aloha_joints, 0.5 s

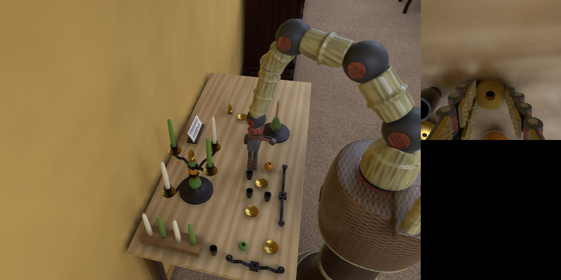R joints 23 47 32 90 0 12 -25, 508 -202 23, -1 0 -100, 4 -100 0, 37. Torso joints 414. Base. Camera 291 799 1177, 28 -66 -70, -94 -35 -5
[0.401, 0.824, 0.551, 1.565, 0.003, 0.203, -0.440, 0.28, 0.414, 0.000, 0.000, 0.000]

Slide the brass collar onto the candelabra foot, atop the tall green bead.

[0.459, 0.712, 0.527, 1.626, 0.001, 0.272, -0.448, 0.00, 0.414, 0.000, 0.000, 0.000]
